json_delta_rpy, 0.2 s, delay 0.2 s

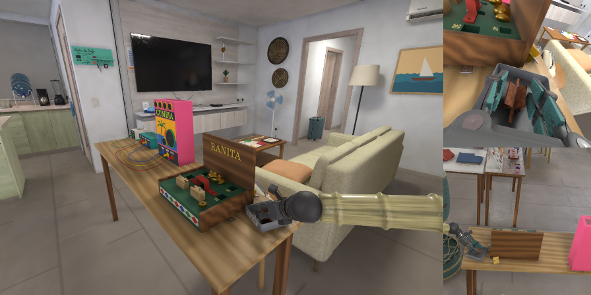R 757 -291 -23, 80 16 -57, 19 -98 0, 47. Base. Camera 142 -17 432, 94 -16 -30, -17 -99 0

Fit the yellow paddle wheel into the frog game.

{"arm": {"position": {"x": 1.1, "y": -0.8, "z": 21.2}}}
